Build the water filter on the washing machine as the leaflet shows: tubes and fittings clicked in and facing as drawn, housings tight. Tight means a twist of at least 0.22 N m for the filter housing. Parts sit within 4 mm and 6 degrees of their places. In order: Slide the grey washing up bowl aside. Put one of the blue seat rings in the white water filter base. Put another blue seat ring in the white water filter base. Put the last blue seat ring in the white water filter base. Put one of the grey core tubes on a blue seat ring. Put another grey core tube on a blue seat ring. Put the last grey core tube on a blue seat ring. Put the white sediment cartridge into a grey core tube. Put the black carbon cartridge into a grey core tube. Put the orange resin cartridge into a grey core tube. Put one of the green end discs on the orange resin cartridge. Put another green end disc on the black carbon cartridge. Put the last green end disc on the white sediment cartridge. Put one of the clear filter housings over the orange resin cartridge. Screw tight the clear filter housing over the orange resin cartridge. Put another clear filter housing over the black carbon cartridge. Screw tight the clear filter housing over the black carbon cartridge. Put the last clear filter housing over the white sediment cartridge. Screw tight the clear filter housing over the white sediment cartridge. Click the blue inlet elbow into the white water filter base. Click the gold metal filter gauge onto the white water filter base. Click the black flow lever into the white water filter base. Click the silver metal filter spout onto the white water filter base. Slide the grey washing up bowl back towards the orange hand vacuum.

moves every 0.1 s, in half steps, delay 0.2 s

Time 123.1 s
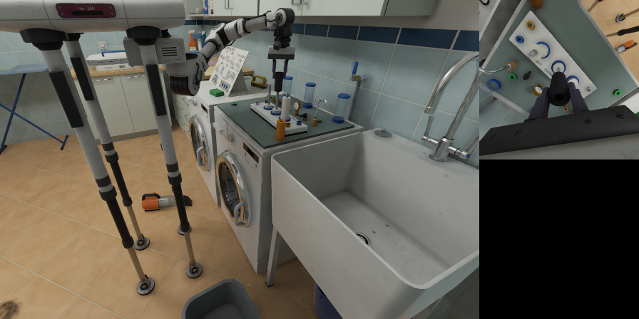C532 R545565519500600501401500516035e478524577

R500568500500500500500e504530512
R500560500e503526510
R500544500e502520507
R500528500e500512504
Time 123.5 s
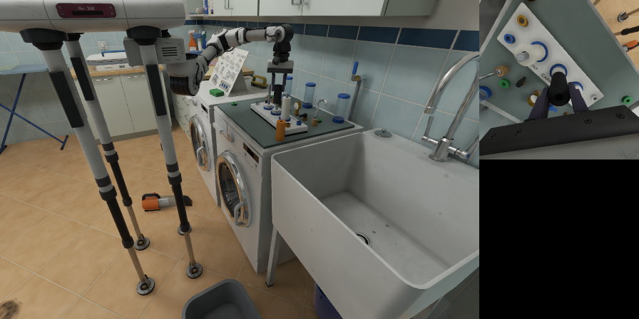C532 R545579519499600500401499516035e478530580

R498514499
hold
hold
R500500500500500500500
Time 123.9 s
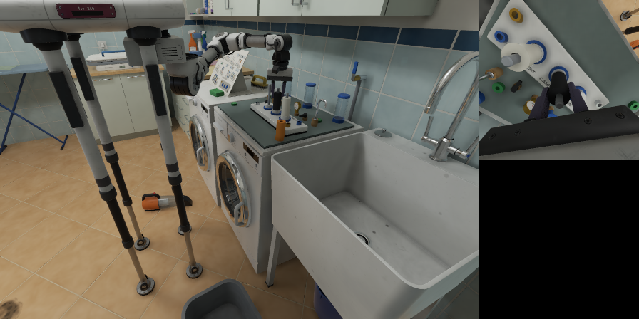C532 R545584519500600501401500516035e478532580

hold
hold
hold
R500500500500500500517
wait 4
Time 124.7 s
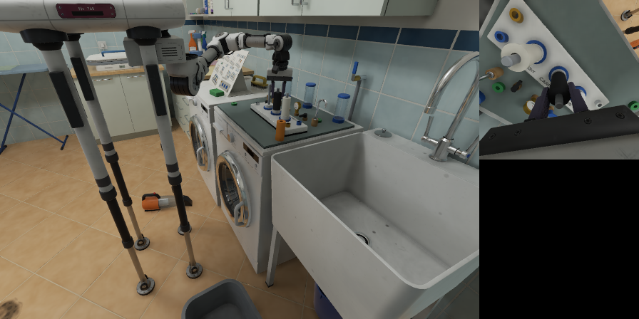C532 R545584519500600501401500516036e478532580

hold
hold
R500488500
R500472500
R500456500
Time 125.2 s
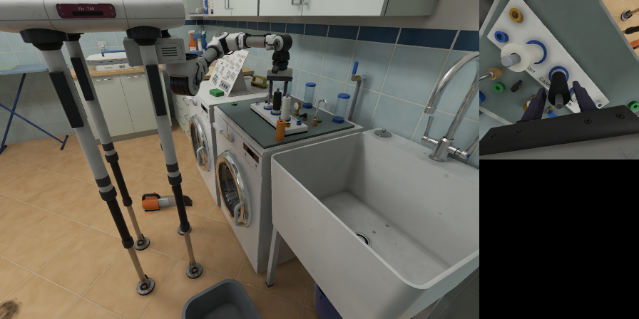C532 R545584519500600501401500516052e478531580

R500448500e497476490
R500454496e500474489
R500464489500498500500e504480489
R500474472502494501500e514480484
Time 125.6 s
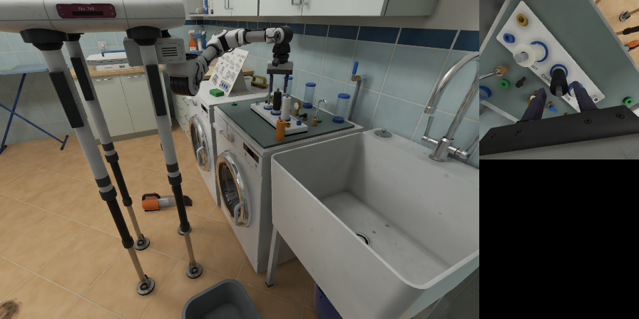C532 R545574519500600501401500516052e478527578

R498484452502492501500e532490478
R498490429503490499500e550504474
R498496414503486499500
R497508405502482501500e561494454
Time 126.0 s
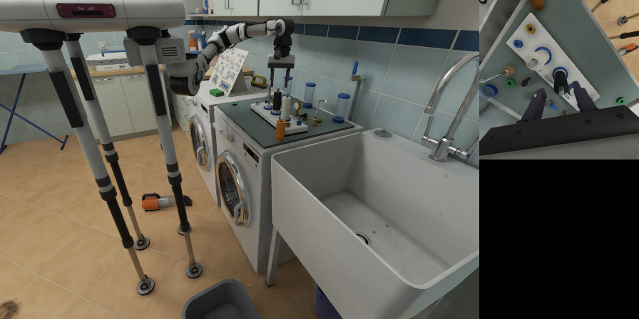C532 R545569511500600502401500512052e484525574

R495520402502482501500e570514453
R497534405498482499500e565518456
R494546411496482499500e553508455
R494548419496482499500e547512458
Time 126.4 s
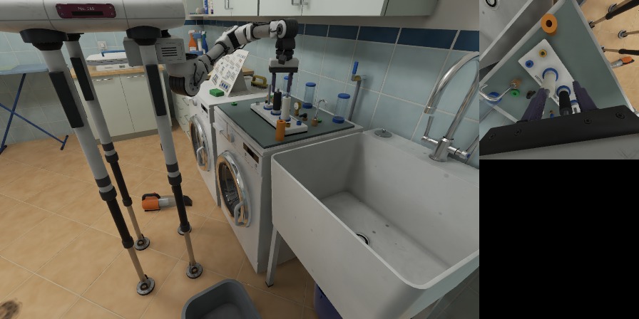C532 R544572490500600503400500499052e498526564

R495544426496484500500e551532461
R497538437496486500500e547538466
R498534448498490499500
R497528463498494499500
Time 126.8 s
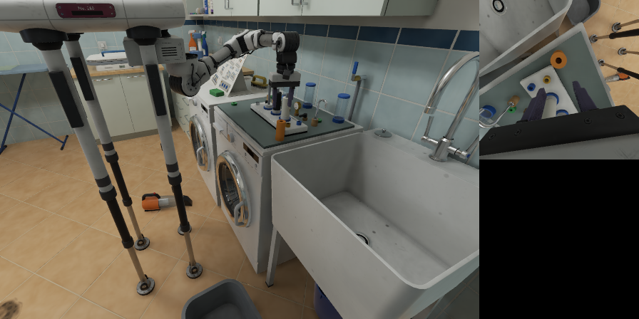C532 R543582473499600501401499486052e509531555

R498524478498496499500
R499516491
hold
hold
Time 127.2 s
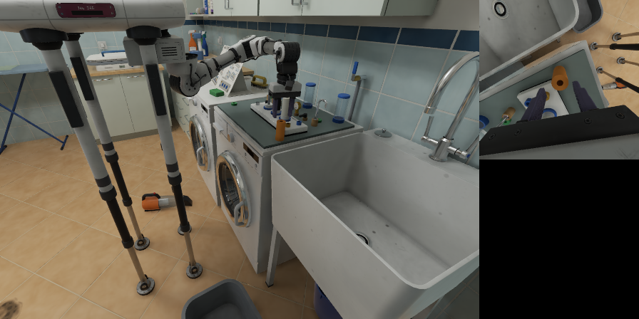C532 R542588466499600500402499481052e512534552

hold
hold
R499514497500498500500
R497530497
R496536499
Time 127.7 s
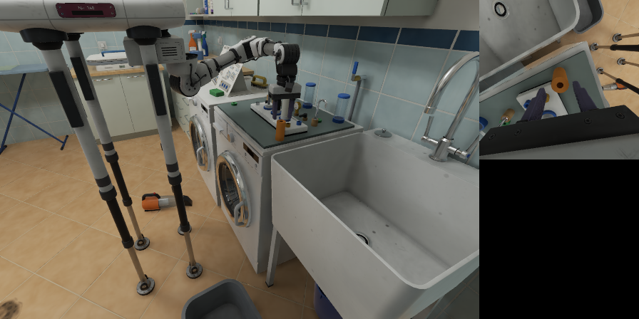C532 R542588466500600499402500481052e513534552

R498534499501500498500e502508501
R500526500
R500518500
R500510500
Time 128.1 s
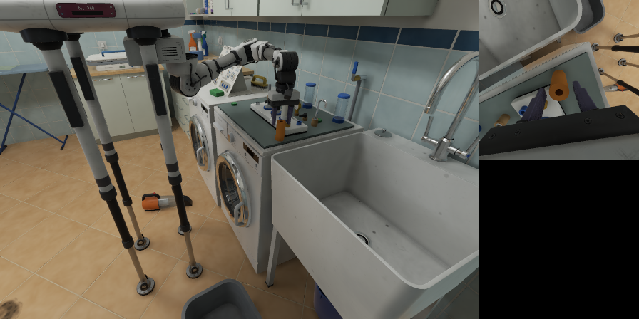C532 R542596466500600500402500480052e513537552

hold
hold
R500500500500500500460
R500500500500500500460
R500500500500500500460
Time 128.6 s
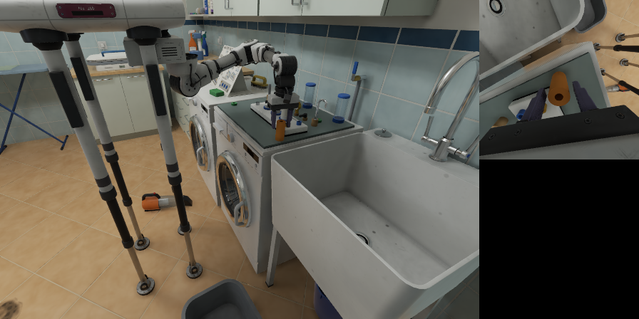C532 R542598466500600500402500480052e514537552

R500500500500500500460
R500500500500500500465
hold
R500498500
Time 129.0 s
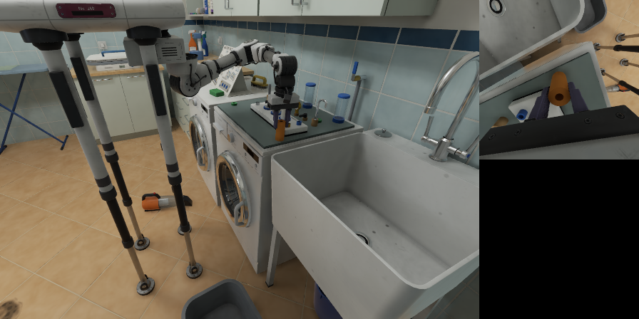C532 R542598466500600500402500480035e514537552

R499486502
R500470504499500502500
R498450516499498502500
R497434531500496500500e473468520
R497426550500492500500e460464532
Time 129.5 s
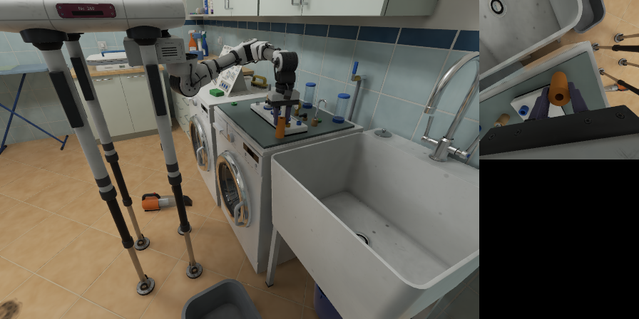C532 R541591467500600500402500480035e512535553

R495424566500490500500e450470543
R494428579500490500500e444476548
R492432585502488501500e442482549
R492436586502488501500e440484546
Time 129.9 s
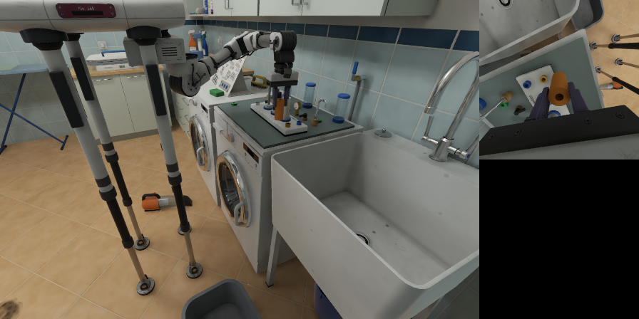C532 R540575481500600499404500473035e501529562

R492440591502488501500e437488545
R493446595500488500500e435492542
R492454597500486500500e436498540
R493462600502486501500e437502539
